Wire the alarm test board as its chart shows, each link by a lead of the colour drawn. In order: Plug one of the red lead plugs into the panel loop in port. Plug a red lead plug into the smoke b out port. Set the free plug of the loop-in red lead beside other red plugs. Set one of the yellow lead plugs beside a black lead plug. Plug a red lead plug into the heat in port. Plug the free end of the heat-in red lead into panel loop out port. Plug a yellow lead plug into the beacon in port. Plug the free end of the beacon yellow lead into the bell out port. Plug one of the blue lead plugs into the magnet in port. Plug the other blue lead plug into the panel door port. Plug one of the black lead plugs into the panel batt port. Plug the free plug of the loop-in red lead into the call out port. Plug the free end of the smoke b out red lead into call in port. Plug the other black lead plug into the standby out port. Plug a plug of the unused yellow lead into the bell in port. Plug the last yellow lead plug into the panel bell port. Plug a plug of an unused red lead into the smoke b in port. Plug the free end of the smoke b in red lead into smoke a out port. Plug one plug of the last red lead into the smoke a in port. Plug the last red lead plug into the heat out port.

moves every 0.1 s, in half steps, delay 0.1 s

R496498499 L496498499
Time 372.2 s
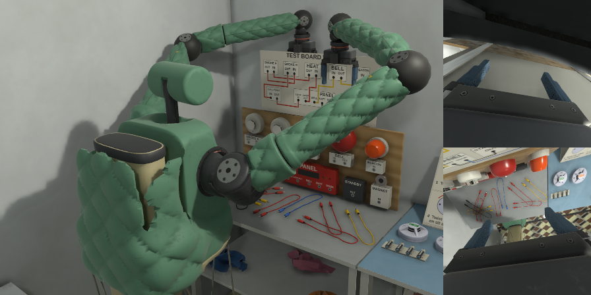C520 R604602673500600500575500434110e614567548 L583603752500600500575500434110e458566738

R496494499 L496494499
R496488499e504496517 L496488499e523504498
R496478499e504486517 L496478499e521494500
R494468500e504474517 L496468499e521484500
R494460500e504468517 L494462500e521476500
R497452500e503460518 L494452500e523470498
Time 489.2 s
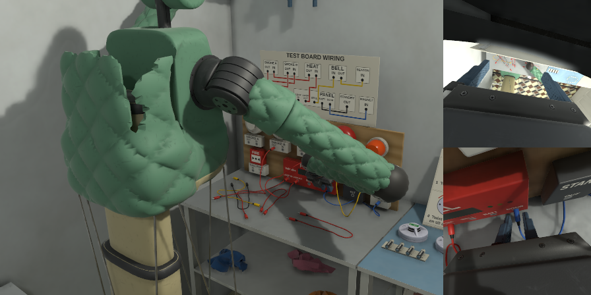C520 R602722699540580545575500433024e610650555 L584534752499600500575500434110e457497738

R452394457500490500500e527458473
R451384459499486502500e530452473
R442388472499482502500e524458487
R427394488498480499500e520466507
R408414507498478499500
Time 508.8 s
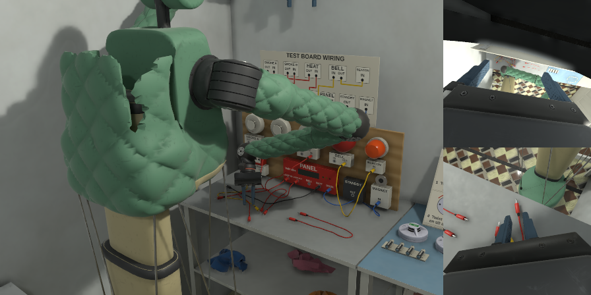C520 R514722669495582443400500509024e603626623 L583534752500600500575500434110e457497738

R497546463500504500500e497524482
R496534473
R497518485
R498508490
hold
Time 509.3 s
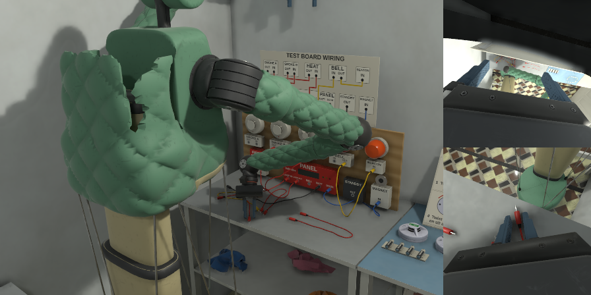C520 R514732662493582443401500512024e603632618 L583534752500600500575500434110e457497738

R498498499
R498498499500500500476
hold
R500498497
hold
hold
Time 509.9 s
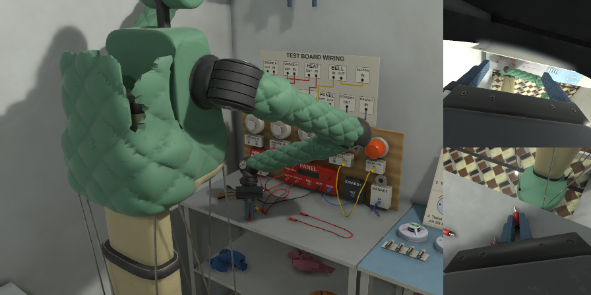C520 R514733662493582443401500512011e603632618 L583534752500600500575500434110e457497738

hold
hold
hold
hold
R496474502500506500500
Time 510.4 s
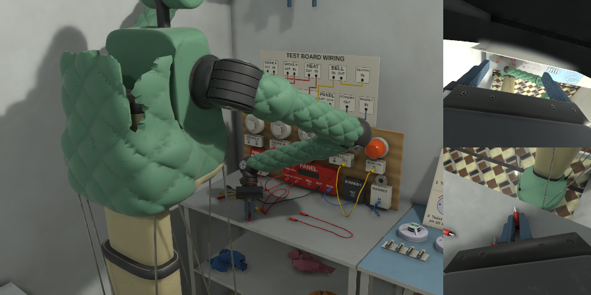C520 R514733662493582443401500512011e603632618 L583534752500600500575500434110e457497738

R492452509500514500500
R481444529503536500500
R471456547503558500500e510504479
R464466556500572500500e505514478
R463472563500578500500
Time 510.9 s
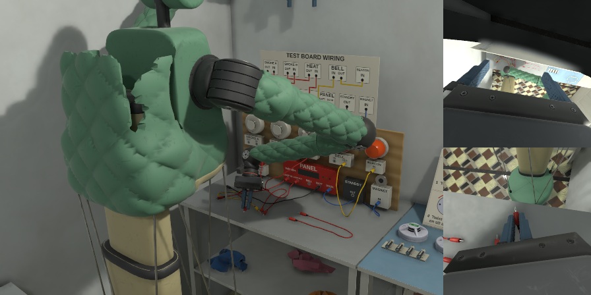C520 R509722670474583450412500547011e606631614 L583534752500600500575500434110e457497738

R464476561502576501500
R466476565503576500500
R466476568503576500500e499520476
R469478568503578500500e500518479
R475480568503576500500e498518480
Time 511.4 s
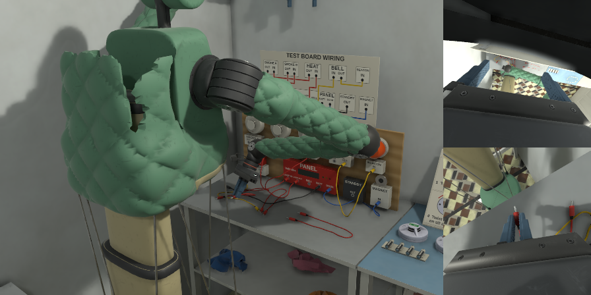C520 R501717686451583475454500589011e607635608 L583534752500600500575500434110e457497738

R478484570501578498500e496522483
R484486572500578500500e492522488
R489492572502576501500
R495494574503574500500
R498498574501576498500
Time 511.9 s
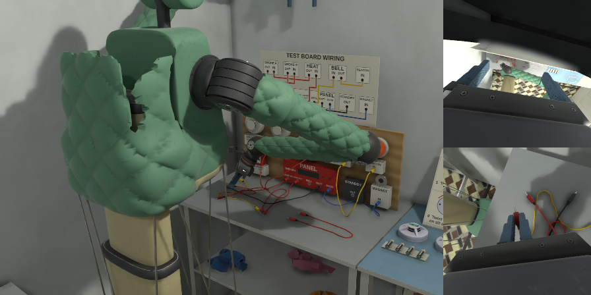C520 R497714704446583511520500598011e606640604 L583534752500600500575500434110e457497738

R504500574500576497500
R508502575500576497500
R511504574501578498500
R515504573501578498500
R519504568501578498500
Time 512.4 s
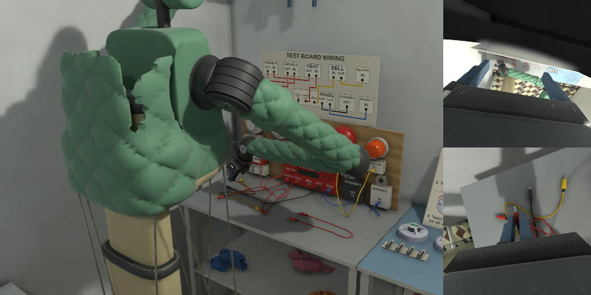C520 R499715725468584544581501558011e595655603 L583534752500600500575500434110e457497738

R525504563500576497500
R531506560500576497500
R538506558500578497500e424552528
R544508550500576497500e429542532
R551508548500578497500e425538536
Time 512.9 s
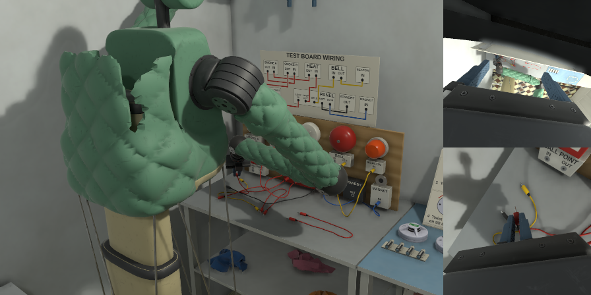C520 R507716740498585553600501502011e580667606 L583534752500600500575500434110e457497738

R555508543498578499500e425532539
R558510543500576500500e426524545
R567522548500568497500e433514551
R570534554500556497500e442504556
R559536545498536499500e460496547
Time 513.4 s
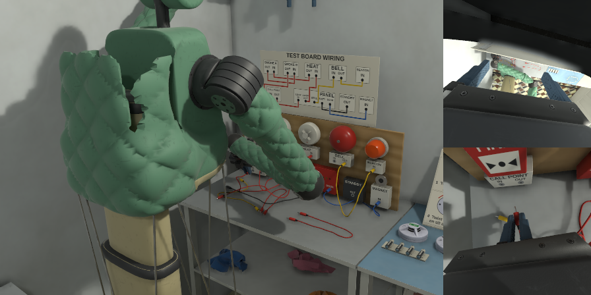C520 R524722754532585541579500438011e560675617 L583534752500600500575500434110e457497738

R540528531
R524516515501504498500
R509504505
R503498500
hold
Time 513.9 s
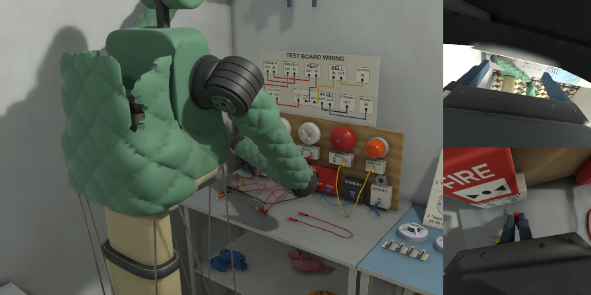C520 R529727759535585539574500433011e558675620 L583534752500600500575500434110e458497737

hold
hold
hold
hold
R505498497505500497500
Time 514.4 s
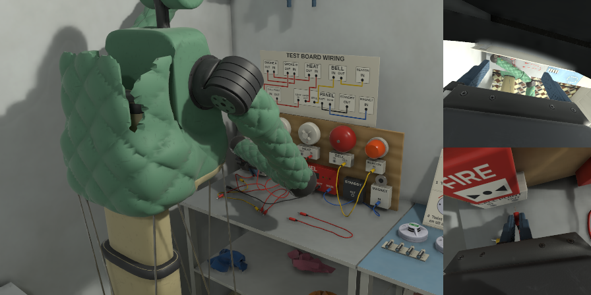C520 R529727760535585539574500433011e557675621 L583534752500600500575500434110e457497737

R507498498509500492500
R509498502
R508496506503500497500
R511496509501500498500
R512498510
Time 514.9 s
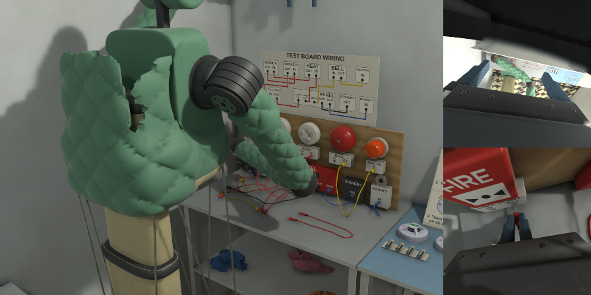C520 R532727761538582542574500433011e558675620 L583534752500600500575500434110e457497738

R515496513
R515496513
R518496515
R518496515
R517498514
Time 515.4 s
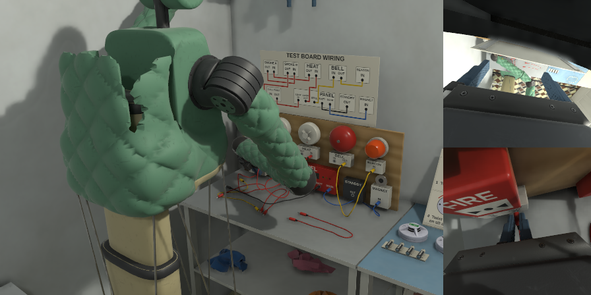C520 R534727764538583542574500433011e557674622 L583534752500600500575500434110e458497737

hold
R509498505e503490513
R506498502
hold
hold
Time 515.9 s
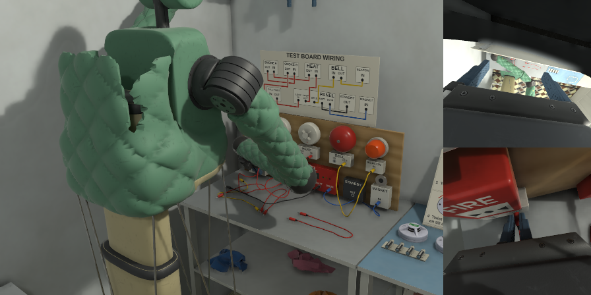C520 R534727764538583542574500433011e558672623 L583534752500600500575500434110e458498737

hold
R506496502
hold
R501496498
R500496494
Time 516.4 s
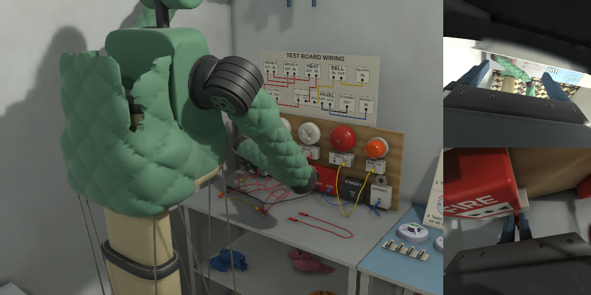C520 R534727764538583542574500433011e558673623 L583534752500600500575500434110e458497738

R498496493
hold
hold
R498496493500500500513
hold
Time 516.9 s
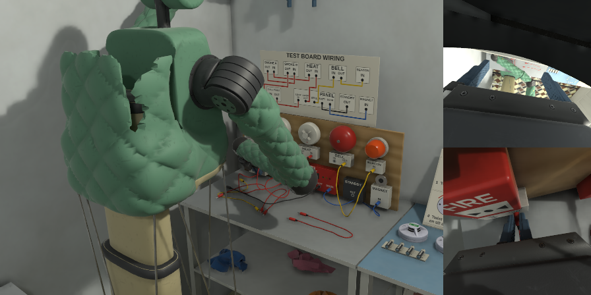C520 R534727764538582543574500433011e558673622 L583534752500600500575500434110e457497738

hold
R500498497
R500496497
R489476488
R480450478500496500500
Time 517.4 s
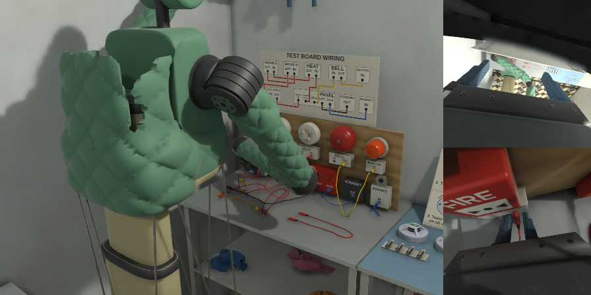C520 R533725763538582543574500433024e559673621 L583534752500600500575500434110e457497737

R472418471500482500500e533486491
R471390473500466500500e556470489
R477372484500446500500e579452490
R481374492500430500500e589438494
R479394490500424500500e589434494
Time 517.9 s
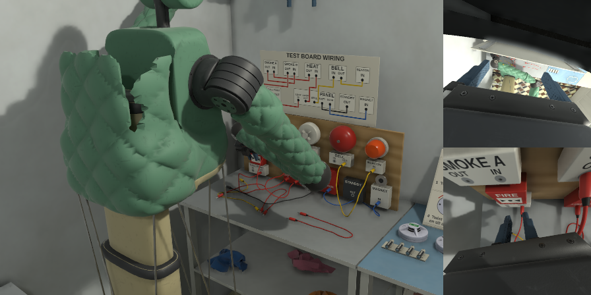C520 R527702758525582552590500457024e569668618 L583534752500600500575500434110e457497738

R472410484500422500500e582432493
R461430475500420500500e573436491
R455448467499420502500
R448462459499418502500
R444472455500420503500
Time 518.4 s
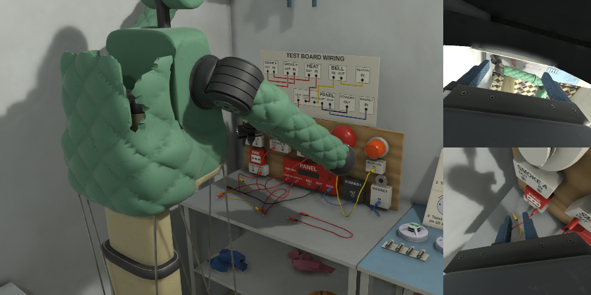C520 R518684752487582555597499524024e589653615 L583534752500600500575500434110e457497738

R440482450500420503500
R440492444500420500500
R443498444500420500500
R441504443499420502500
R447512448499422502500
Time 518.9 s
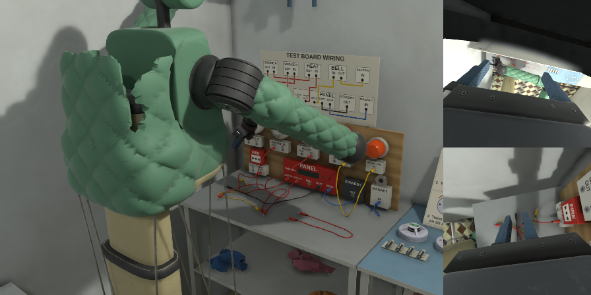C520 R504682739454582534559499581024e598642615 L583534752500600500575500434110e457497738

R452520449499420502500
R458532454499420502500
R465546458499420502500
R476564467500422500500
R488582474500424500500e450508557
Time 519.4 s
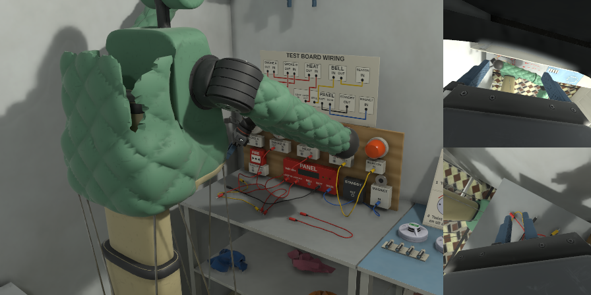C520 R494691728443582496493500600024e594641623 L583534752500600500575500434110e457497738

R494602479500424500500e440512562
R500606484500430500500e437514559
R502588488500452500500e446518543
R502562494501476498500
R501532496501492498500
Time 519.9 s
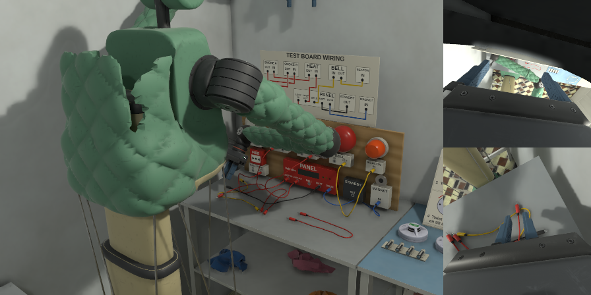C520 R493715724453581466442500581024e581644635 L583534753500600500575500434110e457497738

R501514496
hold
hold
hold
hold
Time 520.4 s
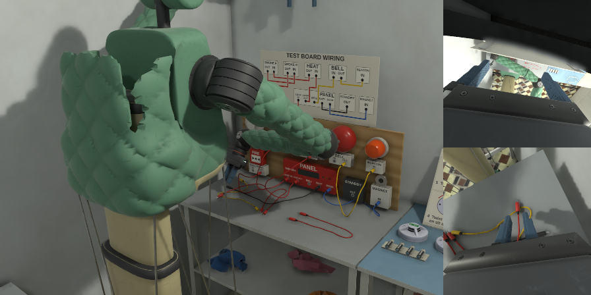C520 R493718724454582465440500580024e579645635 L583534752500600500575500434110e457497737

hold
R491512489505502494500
R481530482510504488500
R471544476513504485500
R471548478512506486500
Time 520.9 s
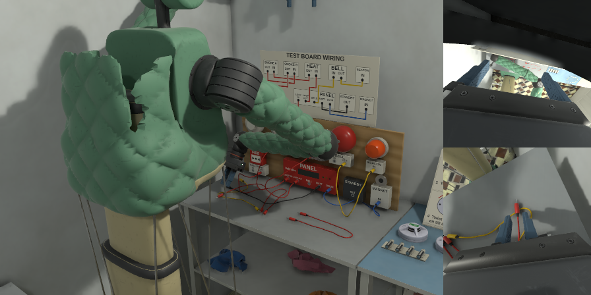C520 R490723722458585470442500581024e579646634 L583534752500600500575500434110e457497738

R474544481508504491500
R483534486504502495500e485512503
R491518492
R497508495
hold
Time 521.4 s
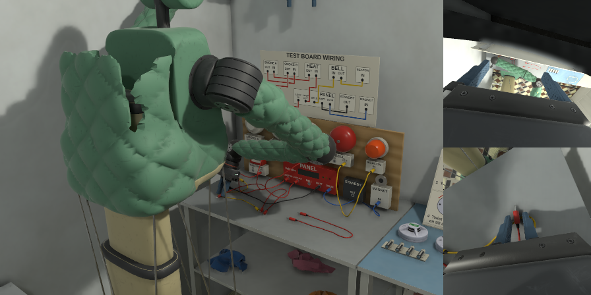C520 R485732719462589475443499582024e577650633 L583534752500600500575500434110e457497738

hold
R498498496501500498476
R498498496
R500496497500500500500
hold
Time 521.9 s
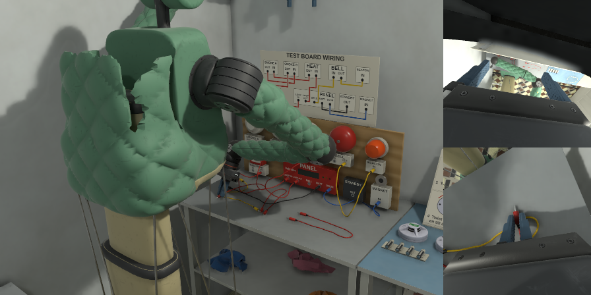C520 R485732719463589475443499582011e577650633 L583534752500600500575500434110e457497738

hold
R500498497
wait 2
R498472499500502500500
R500444503500508500500
R503412513499526502500
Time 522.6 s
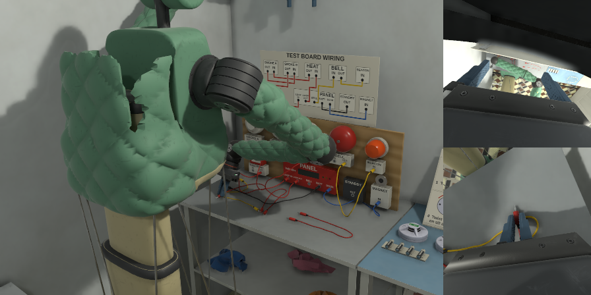C520 R485731719462589475444500583011e577650633 L583534752500600500575500434110e457497738

R505404522497546503500
R502420528499562504500e528494476
R503452531500572506500e520510467
R501478533500576506500e512524461
R504490532500578506500e503532459
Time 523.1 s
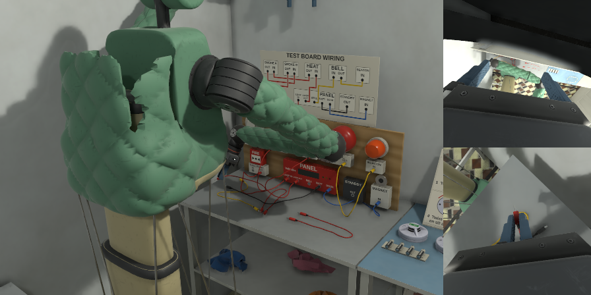C520 R486712725453588492482499598011e585647628 L583534752500600500575500434110e457497738

R503496531502578507500e499534460
R506496531502578507500e494538461
R507498529503578505500
R508498531505576504500
R510500529505578504500
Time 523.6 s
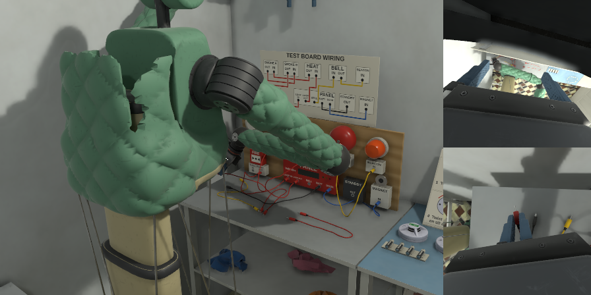C520 R487711734455585525549500587011e585655617 L583534752500600500575500434110e457497738

R512500529505578504500
R517502530506580502500
R523502532507578501500
R529506534506578500500
R537508536506578500500
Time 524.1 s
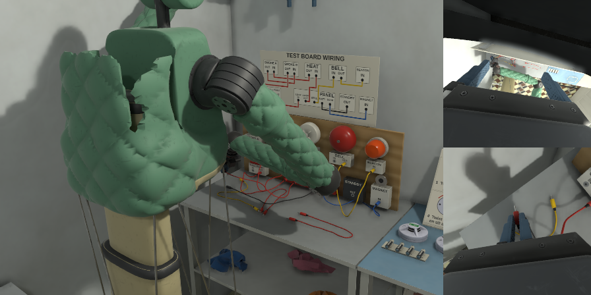C520 R491712742479583552593500537011e574671609 L583534752500600500575500434110e457497738

R546512539506578500500e419546510
R554516538506578500500e418536520
R563518540505578497500e416528531
R568522544505578497500e417518543
R574534552504570495500e424504556
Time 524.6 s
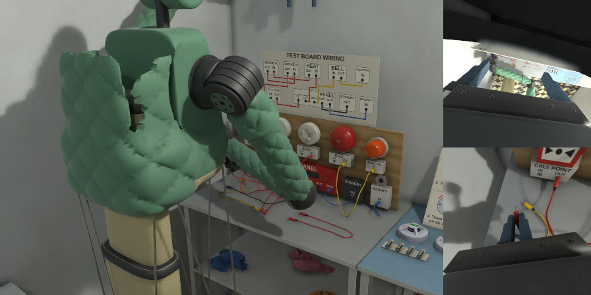C520 R504716753517580557595501469011e553682611 L583534752500600500575500434110e458497738

R575542557503556497500e439490564
R561540549503534497500
R540530533501514498500
R521516515
R510504506
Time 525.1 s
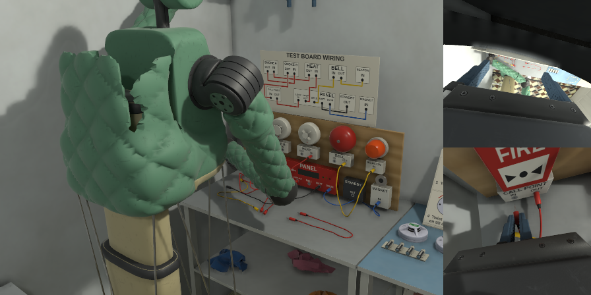C520 R519726766541579547575501434011e540682621 L583534753500600500575500434110e458497737

hold
hold
R498498499
R498498499498502499500
hold
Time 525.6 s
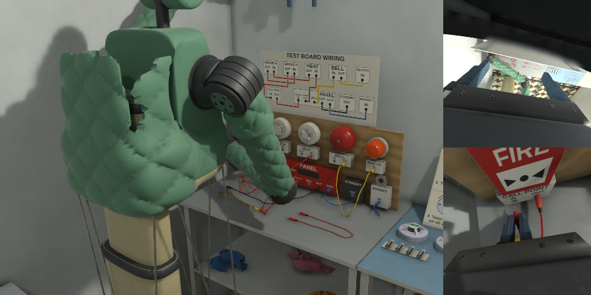C520 R520727767541579547575501434011e540681622 L583534752500600500575500434110e458497737

R500496497500500500500
hold
hold
hold
R507498501
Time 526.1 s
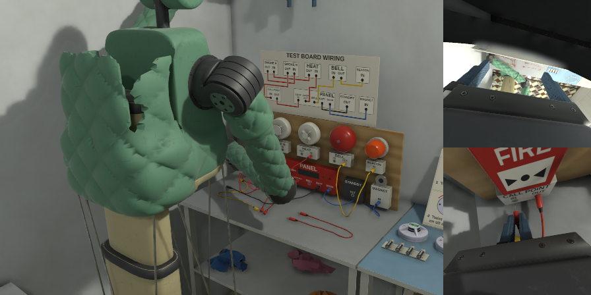C520 R520727767541579546575500433011e540681622 L583534752500600500575500434110e458497737

R512498505
R515498510
R514496512
R514496512
R515496513
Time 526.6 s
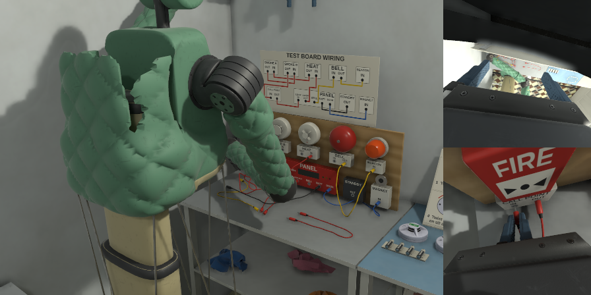C520 R523727770541579546575500434011e540680624 L583534752500600500575500434110e458497737

R517496514
R518496515
R517496514
hold
R509496505
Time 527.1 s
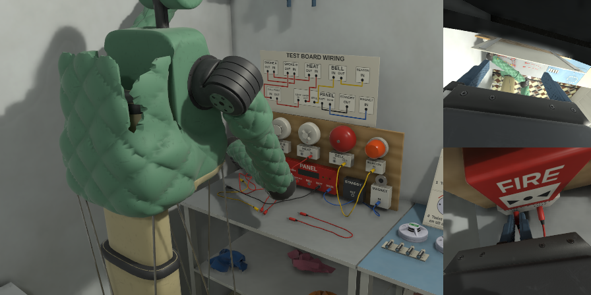C520 R525727772540580545575500434011e540679626 L583534752500600500575500434110e458497737

R506496502e504490511
hold
hold
hold
hold
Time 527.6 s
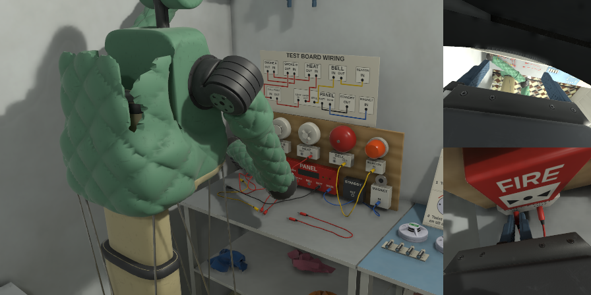C520 R525727772540579546575500434011e541679626 L583534752500600500575500434110e458497737

R503496497
R500496494
hold
hold
hold
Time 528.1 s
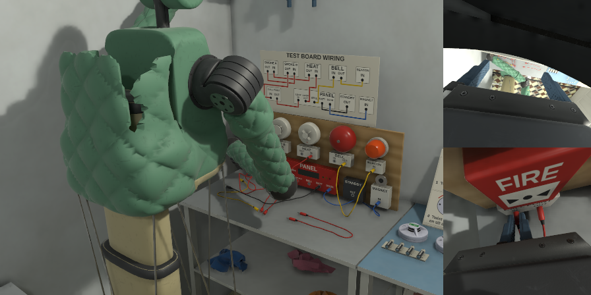C520 R525727772541579546575500434011e541679625 L583534753500600500575500434110e458497737

hold
R500494494500500500513
hold
hold
hold
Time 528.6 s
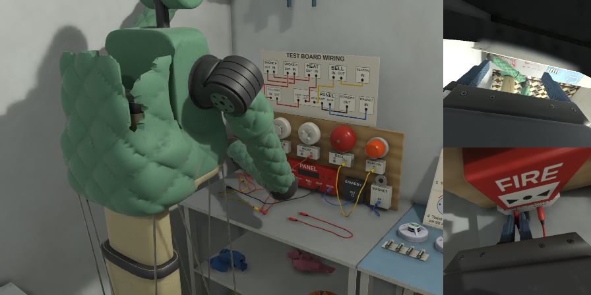C520 R525727772540579547575501434011e541679625 L583534752500600500575500434110e458497737

R497494495
R489478485
R476456472
R464428459500498500500
R454410449500494500500e516504484
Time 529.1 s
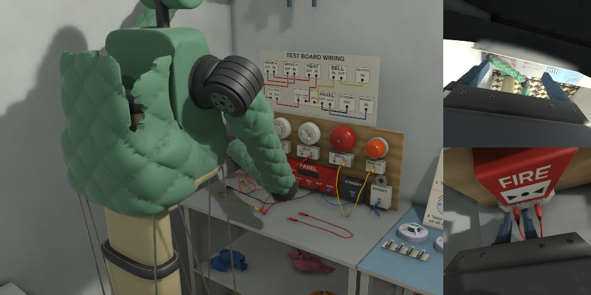C520 R523723769540579546575501434024e542680623 L583534752500600500575500434110e458497737

R448400441500488500500e524500484
R445400435498482499500e530500480
R444414424498468499500e542502465
R443436413497452500500e559502448
R448466407497436500500e578496432
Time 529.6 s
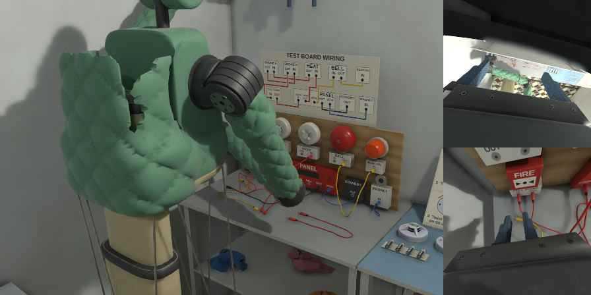C520 R508698751531579553586500449024e552682612 L583534752500600500575500434110e458497737

R454492412497428500500e589486428
R468516429496422502500e597472438
R480530452496422502500e594460456
R495542472496422502500e594448475
R502548488497424500500
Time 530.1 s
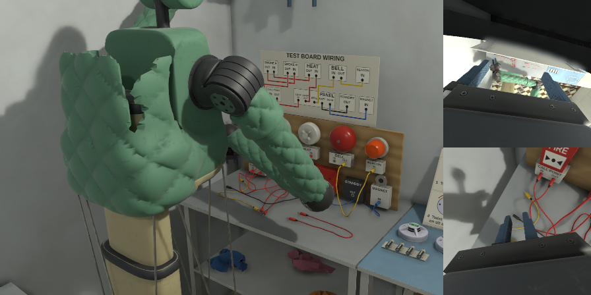C520 R500699734498580559600499505024e570678599 L583534752500600500575500434110e458497738

R508556496497424500500
R511562496497428500500
R511556496499450502500
R505548497499472502500
R500530497500488500500
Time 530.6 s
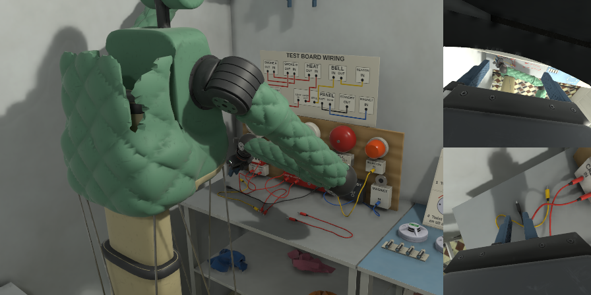C520 R501715732465582545579500562024e587665600 L583534752500600500575500434110e457497738

R501512498
R500502497500498500500
hold
hold
hold
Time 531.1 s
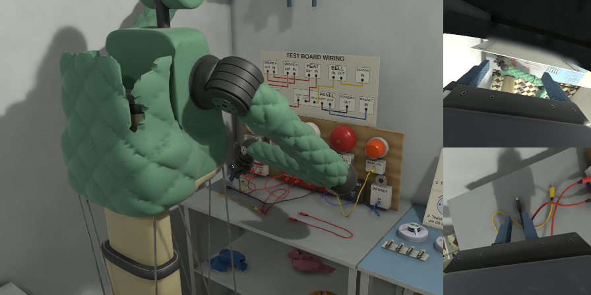C520 R501718732463582544576500565024e587665600 L583534752500600500575500434110e457497738

hold
R494514510500498500500
R485532524500496500500
R477548533500496500500
R476552532500496500500
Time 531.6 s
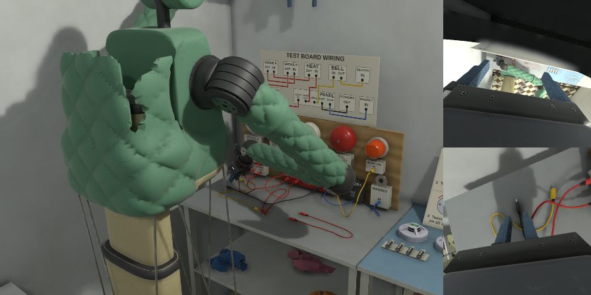C520 R500722735462582543575500566024e585665603 L583534752500600500575500434110e457497738

R477546528
R485534518
R489518509
R496508502
hold
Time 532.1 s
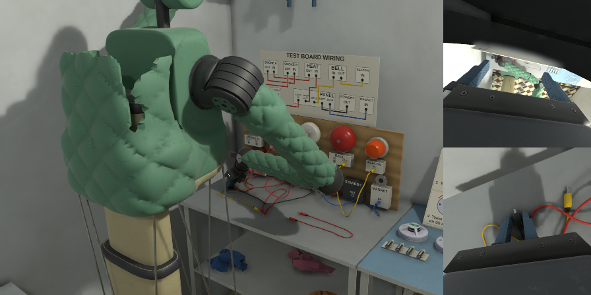C520 R495732741461582542574500567024e577668608 L583534752500600500575500434110e457497738

hold
R498498499500500500476
hold
hold
hold
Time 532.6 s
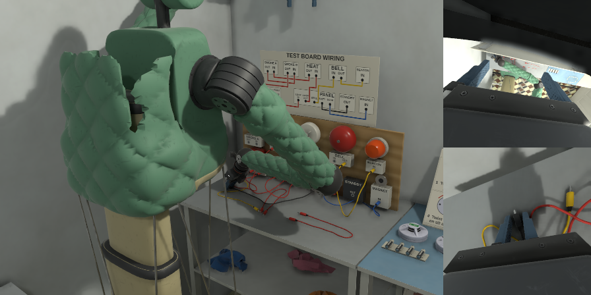C520 R495733742461582543574500567020e577669609 L583534752500600500575500434110e457497738

hold
hold
hold
hold
R500474494e509488508
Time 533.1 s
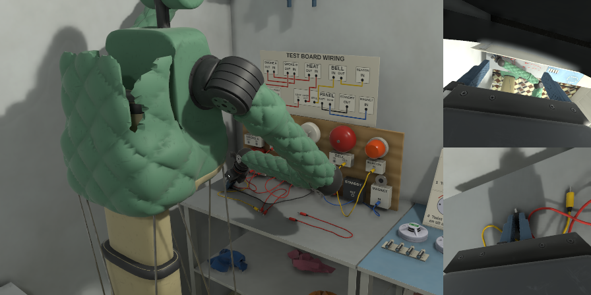C520 R495733742461582543574500567011e577669609 L583534752500600500575500434110e457497738

R499448486500504500500e518484500
R500422463501514498500
R500416435500524500500
R514420415500534500500
R533432405500540500500
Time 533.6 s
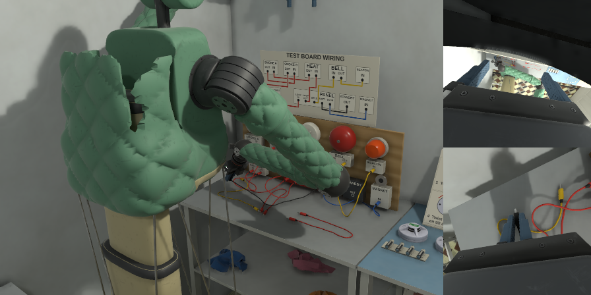C520 R496718733467582547582500558011e582668603 L583534752500600500575500434110e457497738

R558450405500542500500
R579466412502542501500
R595480415500542500500
R599488419500538500500e528498398
R602492422500538500500e528490401
